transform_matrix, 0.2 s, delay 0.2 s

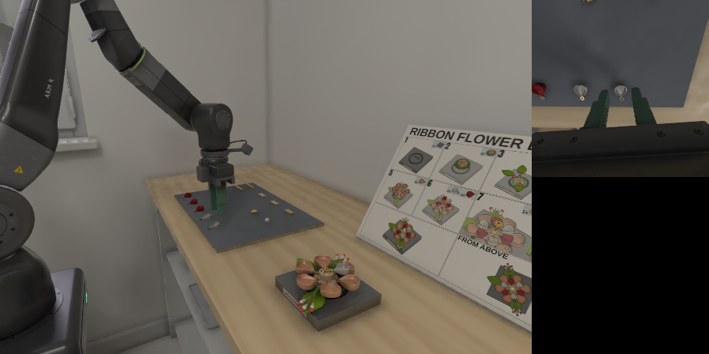R 484 113 61, 0 0 -100, 10 -100 0, 30. Base. Camera 247 -601 346, 45 85 -27, 88 -47 -1
matrix: 0.995 0.098 0.000 0.484 0.098 -0.995 -0.001 0.113 -0.001 0.001 -1.000 0.061; gripper: 0.030
base: 0.000 0.000 0.000

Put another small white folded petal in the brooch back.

matrix: 0.995 0.099 0.001 0.484 0.099 -0.995 0.005 0.114 0.001 -0.005 -1.000 0.050
